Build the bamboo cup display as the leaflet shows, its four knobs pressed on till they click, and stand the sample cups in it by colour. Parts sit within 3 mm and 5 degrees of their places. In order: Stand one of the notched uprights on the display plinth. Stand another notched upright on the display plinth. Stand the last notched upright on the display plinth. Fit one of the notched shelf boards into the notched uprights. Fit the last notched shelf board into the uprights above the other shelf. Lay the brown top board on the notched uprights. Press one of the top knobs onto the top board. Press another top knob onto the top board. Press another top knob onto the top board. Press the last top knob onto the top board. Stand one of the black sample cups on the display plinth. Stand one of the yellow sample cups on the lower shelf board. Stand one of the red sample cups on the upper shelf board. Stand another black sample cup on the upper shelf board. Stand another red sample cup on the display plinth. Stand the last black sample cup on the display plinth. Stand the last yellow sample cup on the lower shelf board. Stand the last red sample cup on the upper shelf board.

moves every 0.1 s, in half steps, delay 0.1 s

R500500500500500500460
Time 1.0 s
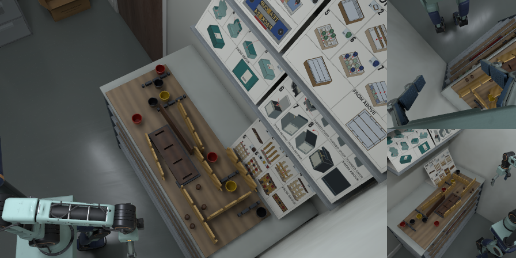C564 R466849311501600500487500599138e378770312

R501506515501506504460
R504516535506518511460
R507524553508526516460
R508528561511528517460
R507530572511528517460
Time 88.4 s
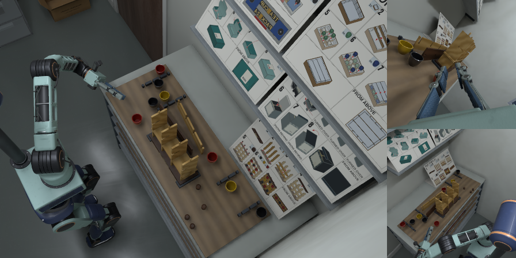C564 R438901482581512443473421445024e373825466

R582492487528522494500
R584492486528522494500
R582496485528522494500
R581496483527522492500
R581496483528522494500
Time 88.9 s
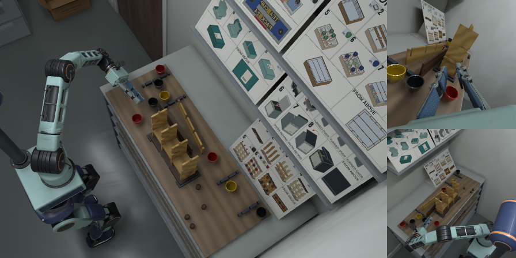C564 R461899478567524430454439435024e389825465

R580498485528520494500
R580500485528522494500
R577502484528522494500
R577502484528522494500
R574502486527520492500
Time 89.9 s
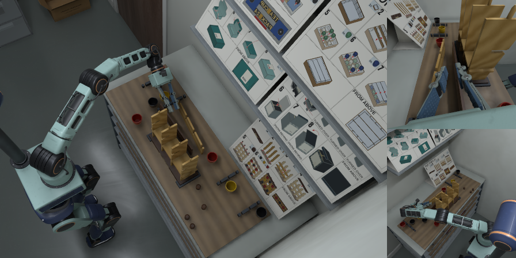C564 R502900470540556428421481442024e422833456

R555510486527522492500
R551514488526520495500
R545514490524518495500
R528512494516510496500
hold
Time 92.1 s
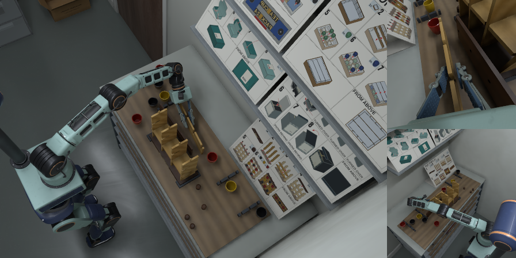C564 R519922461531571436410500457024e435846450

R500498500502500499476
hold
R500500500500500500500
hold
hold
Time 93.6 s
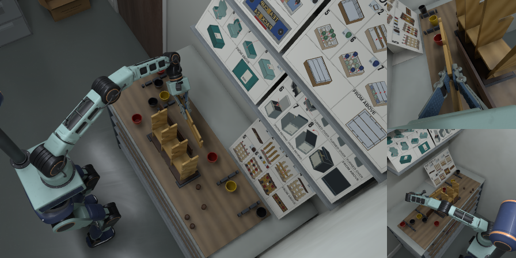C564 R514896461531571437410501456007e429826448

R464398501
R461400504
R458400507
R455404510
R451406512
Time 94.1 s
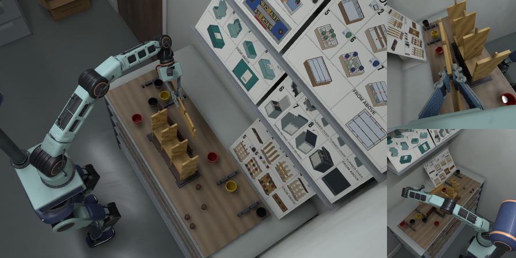C564 R503869463531571437410501456007e420811444

R444410516500502500500
R441416520501504497500
R442428521506512493500
R447444519512520487500
R456458518515524484500
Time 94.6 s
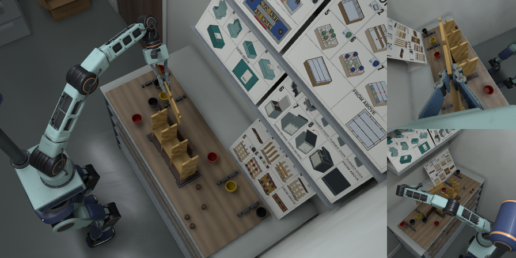C564 R488848468530573439407508464007e412803443

R461470516517524483500
R466478517519524482500
R468480516518526480500
R466482519518526480500
R466486519516526481500
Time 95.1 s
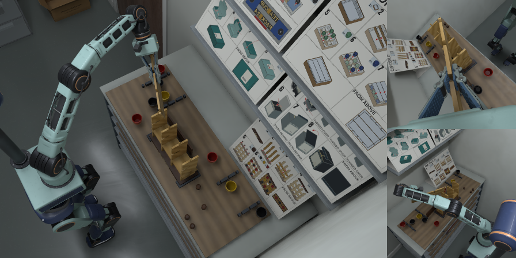C564 R478841473530578445405530491007e406798441

R466490519517524483500
R468492518519524482500
R467496521518526480500
R467498521518526480500
R470502522519524482500
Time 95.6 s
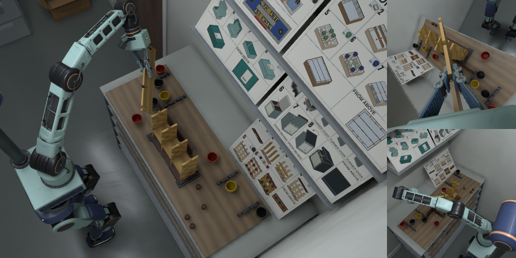C564 R470839478531581451412544517007e401795440

R469502520519524482500
R469506520518524480500
R470508522518524480500
R470510522519526482500
R472512523519526482500
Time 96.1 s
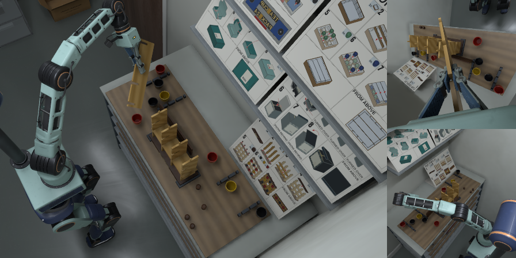C564 R461841485536584459430553548007e392790438

R474516522518524480500
R472518523518524480500e467496502
R474518522518526480500e469498503
R475520524518526480500
R477524524517524483500
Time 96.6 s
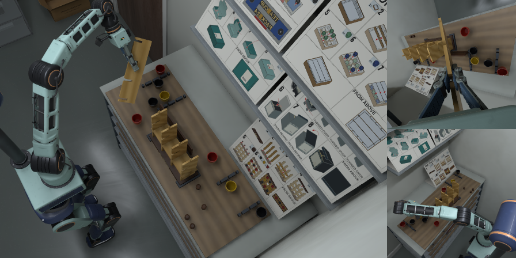C564 R453846491542584464455553572007e384789438

R477526524519524482500
R479528523518524480500
R479528523518526480500
R480530522519526482500
R480532522519524482500
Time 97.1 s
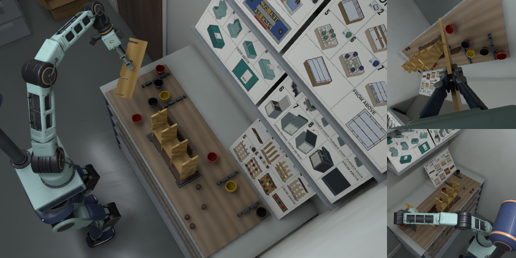C564 R448854498548582468484544588007e378790440

R483534523518524480500
R485534523518526480500
R485536523518526480500
R487536522518524480500
R489538521518524480500
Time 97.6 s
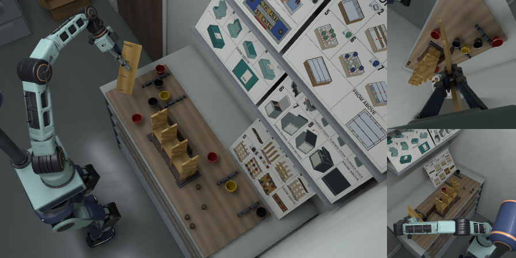C564 R443864504556577470513528595007e371795445

R489540521520524480500
R491540521518524480500
R491542522519524482500
R494552525519524482500
R497562527515520484500
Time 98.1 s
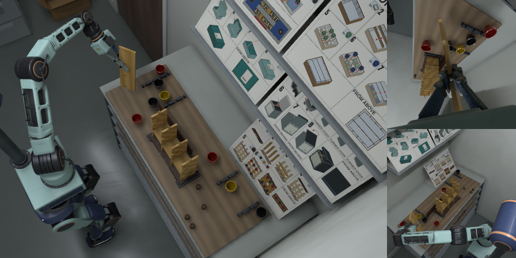C564 R441877510562573470539506592007e365804452

R500564528509514490500
R500554523505506496500
R502532512
hold
hold
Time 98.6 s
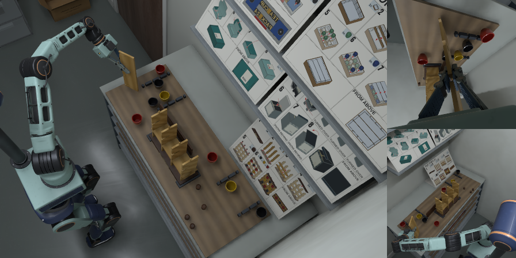C564 R441889515563571469545499589007e365813459

hold
R498510501
R497520503
R497518503
R498512501502500499515
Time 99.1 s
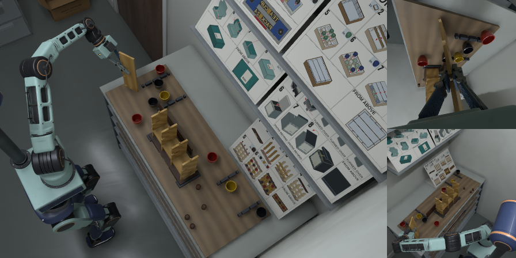C564 R441891515563571469545499589007e365814460

hold
hold
hold
R500498500501500504500
R502480499506500515500
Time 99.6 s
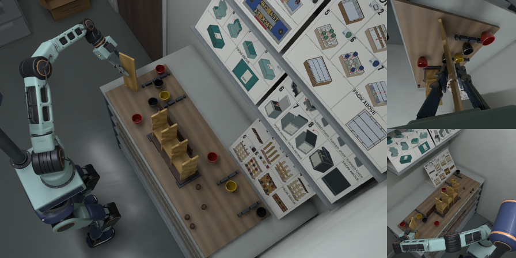C564 R440892515563572470545499589022e365813459

R506462498512500526500
R507462495516500531500
R505474496516500532500
R504484499515500535500
R506486498515500535500
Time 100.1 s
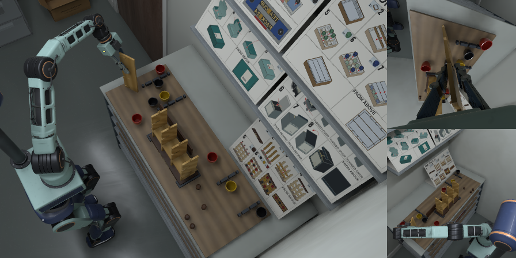C564 R442884515540590481545499589022e377801451

R505488496516500532500
R505492496516500532500
R506496498516500532500
R506498498516500532500
R504498499517500534500
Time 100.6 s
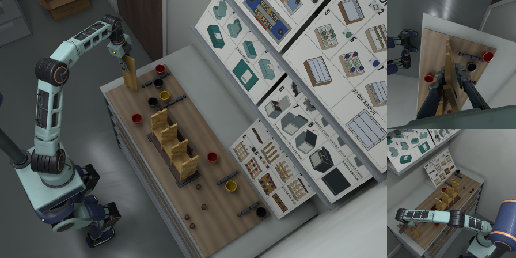C564 R443882514511599495545499589022e390795444

R506500498517500534500
R506504498516500532500
R505508496516500532500
R505510496516500532500
R506512498517500534500
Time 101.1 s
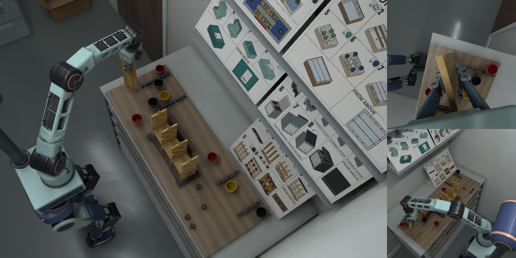C564 R445883513483598509545499589022e401795440

R504516499517500534500
R506518498516500532500
R506526498516500532500
R506532498516500532500
R506538498516500532500
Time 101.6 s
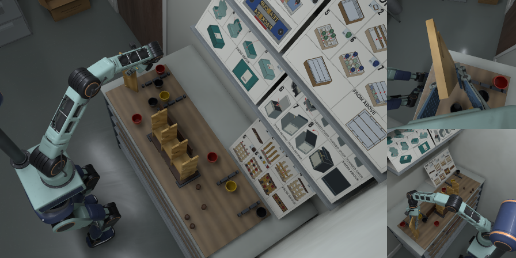C564 R446890512451584525545500589022e420803437

R506538498516500532500
R506540498516500532500
R506540498515500529500
R504526499511500517500
hold
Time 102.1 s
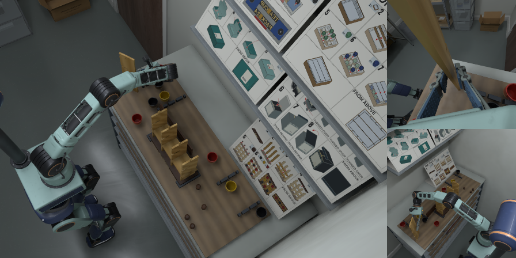C564 R448899512432565534545500589022e433815437

hold
R499498498499500498478
R500500500
R500500500
hold
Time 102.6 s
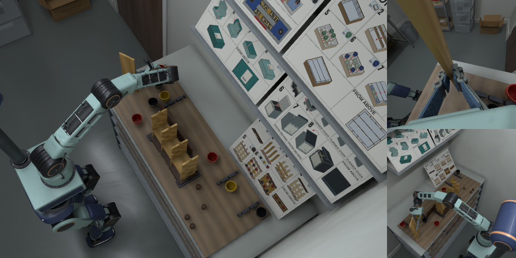C564 R447899512432564535545499589008e434816436

hold
hold
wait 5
R501502497
hold
hold
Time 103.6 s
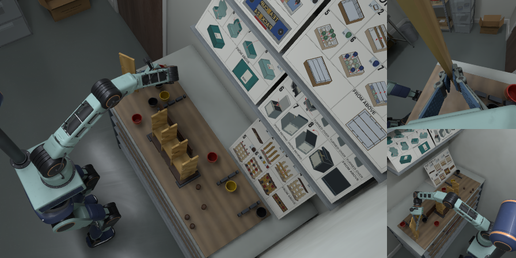C564 R447899512432564535545498589007e434816436

hold
R499474496498502501500
R497444491498504505500
R491418480498510511500e483454477
R485408465499516520500e482444464
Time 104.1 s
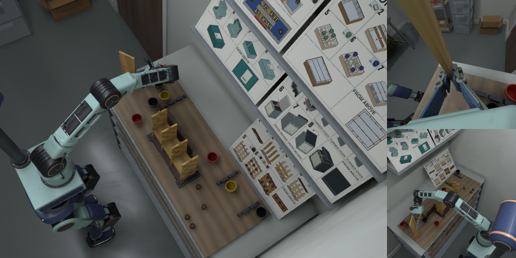C564 R447894511431563536546500589007e433813434

R485406454499520526500
R487414447498522529500
R489424442498522530500
R490434440498522530500
R492446439498522530500
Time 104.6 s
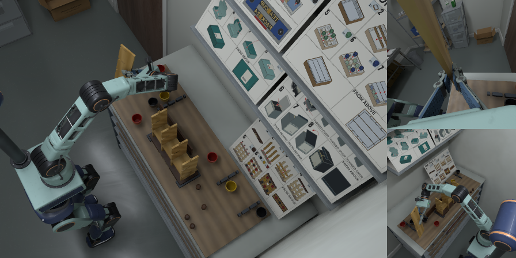C564 R443868496427545551563515576007e427795418

R495458436498522529500
R498468432498522529500
R500474430498522529500
R500482430498522529500
R503492428498522529500
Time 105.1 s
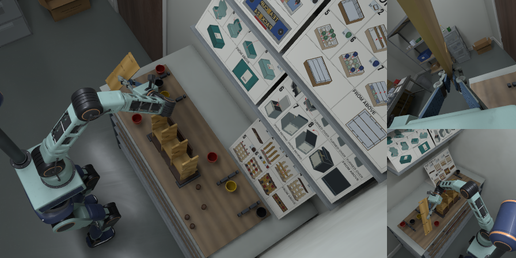C564 R442858478431526567572535560007e424787405

R506500430500522528500
R508506429498522529500
R510510428498522529500
R512516427498522529500
R516524428498522529500e529512462
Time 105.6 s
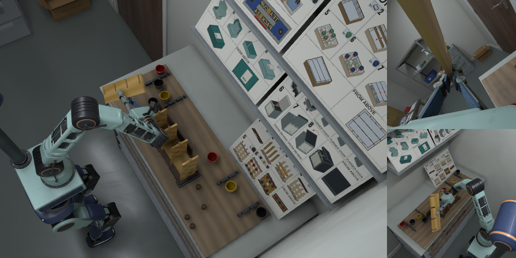C564 R444860458443510582571556543007e426787396

R517528430498522529500e534516447
R519530429498524529500e533520434
R519534431498524529500e532522431
R523536434498522529500e531526435
R523536436497522527500e528528436
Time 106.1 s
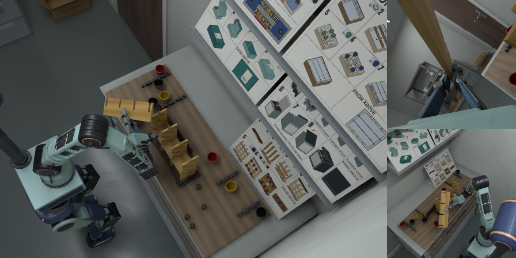C564 R449868438463498593561575526007e436793379

R525538440497522527500e524530438
R527538441498524529500e521532435
R531540446498524529500e519532442
R533538450497524527500e517530453
R534538453497524527500e509528450
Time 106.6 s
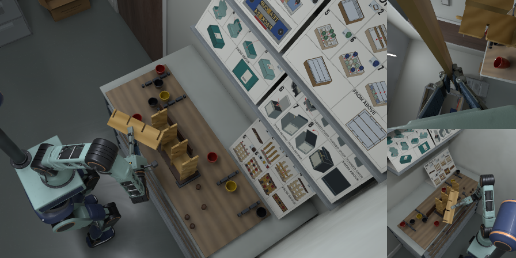C564 R457879421486492599542590513007e442801363

R535536455498524529500e505526449
R537532461498524529500e504522464
R539530468498524529500
R542528474498524529500
R543524478498524529500
